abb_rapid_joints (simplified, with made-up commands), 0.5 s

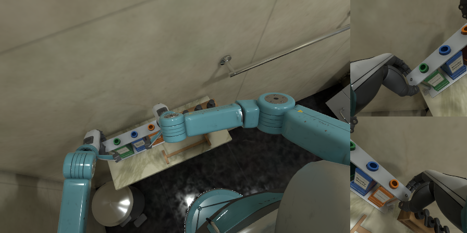R joints 62 -2 -78 80 18 -89 79, 498 72 133, 2 0 -100, 100 -6 2, 39, tips 15 20 124, 22 74 125, 4 75 125. L joints 27 45 -26 106 34 -70 27, 512 304 135, 1 0 -100, -100 7 -1, 40, tips 16 -17 125, 21 -72 126, 4 -72 126. Torso joints 375. Base. Camera 192 111 859, 39 -11 -92, -44 -90 -7
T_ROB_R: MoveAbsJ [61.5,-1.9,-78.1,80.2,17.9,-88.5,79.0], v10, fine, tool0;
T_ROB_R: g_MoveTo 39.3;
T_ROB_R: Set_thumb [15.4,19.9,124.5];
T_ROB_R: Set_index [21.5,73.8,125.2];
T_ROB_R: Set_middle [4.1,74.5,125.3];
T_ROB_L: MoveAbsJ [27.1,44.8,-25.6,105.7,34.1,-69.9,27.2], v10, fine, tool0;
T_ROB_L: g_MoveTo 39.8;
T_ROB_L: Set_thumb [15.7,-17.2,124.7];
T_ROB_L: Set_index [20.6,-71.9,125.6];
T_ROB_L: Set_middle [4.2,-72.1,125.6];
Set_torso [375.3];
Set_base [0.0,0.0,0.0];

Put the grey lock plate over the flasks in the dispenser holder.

T_ROB_R: MoveAbsJ [62.9,-1.7,-80.4,79.8,19.6,-87.5,80.8], v20, fine, tool0;
T_ROB_R: g_MoveTo 24.4;
T_ROB_R: Set_thumb [17.4,33.9,121.5];
T_ROB_R: Set_index [21.2,65.0,123.6];
T_ROB_R: Set_middle [4.2,69.8,124.3];
T_ROB_L: MoveAbsJ [26.8,44.6,-25.7,105.3,33.8,-69.4,27.2], v20, fine, tool0;
T_ROB_L: g_MoveTo 24.7;
T_ROB_L: Set_thumb [15.7,-27.1,122.7];
T_ROB_L: Set_index [20.5,-65.9,124.6];
T_ROB_L: Set_middle [4.3,-68.9,124.7];
Set_base [0.2,0.2,0.0];
